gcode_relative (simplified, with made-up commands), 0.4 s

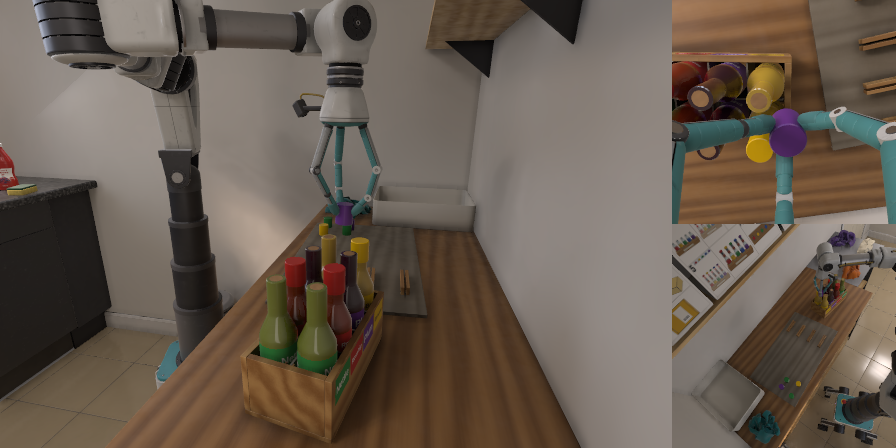R 410 -580 256, 0 0 -100, 86 50 0, 24, tips 0 -15 198, 16 11 199, -18 11 199. Base. Camera 301 -1200 427, 15 94 -30, 99 -15 1

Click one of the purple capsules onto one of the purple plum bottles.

G91 G1 X-3.0 Y-69.6 Z20.6 A0.0 B0.0 C0.0 S9.0
M100 (index) -1.4 1.5 0.8
M100 (middle) 1.3 0.4 -1.0
